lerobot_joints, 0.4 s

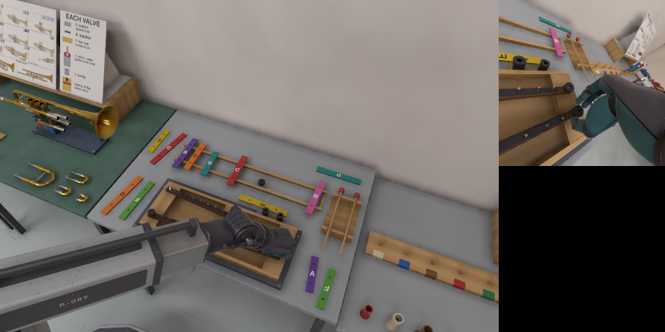R joints 19 73 84 -11 -38 17, 660 -219 74, -2 0 -100, 87 -50 -1, 27, tips 15 26 122, 24 69 123, 6 69 123, -8 31 76, -18 32 67. Torso joints 701. Base. Camera 263 -474 1000, 48 43 -76, 68 -74 1
{"j1.pos": 19.1, "j2.pos": 72.9, "j3.pos": 84.1, "j4.pos": -11.2, "j5.pos": -37.8, "j6.pos": 17.0, "grip.pos": 29, "thumb_x.pos": 14.8, "thumb_y.pos": 26.5, "thumb_z.pos": 122.2, "index_x.pos": 24.1, "index_y.pos": 68.5, "index_z.pos": 123.1, "middle_x.pos": 6.4, "middle_y.pos": 68.7, "middle_z.pos": 122.8, "ring_x.pos": -8.3, "ring_y.pos": 30.7, "ring_z.pos": 76.4, "little_x.pos": -17.8, "little_y.pos": 31.7, "little_z.pos": 67.0, "t1.pos": 701.0, "forward.pos": 0.0, "left.pos": 0.0, "turn_left.pos": 0.0}

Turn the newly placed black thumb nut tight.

{"j1.pos": 27.2, "j2.pos": 73.7, "j3.pos": 112.9, "j4.pos": 31.2, "j5.pos": -48.9, "j6.pos": -56.4, "grip.pos": 29, "thumb_x.pos": 14.7, "thumb_y.pos": 26.6, "thumb_z.pos": 122.2, "index_x.pos": 24.0, "index_y.pos": 69.4, "index_z.pos": 123.1, "middle_x.pos": 6.4, "middle_y.pos": 68.3, "middle_z.pos": 122.9, "ring_x.pos": -8.2, "ring_y.pos": 31.1, "ring_z.pos": 78.0, "little_x.pos": -17.7, "little_y.pos": 32.8, "little_z.pos": 70.7, "t1.pos": 701.0, "forward.pos": 0.0, "left.pos": 0.1, "turn_left.pos": 0.0}
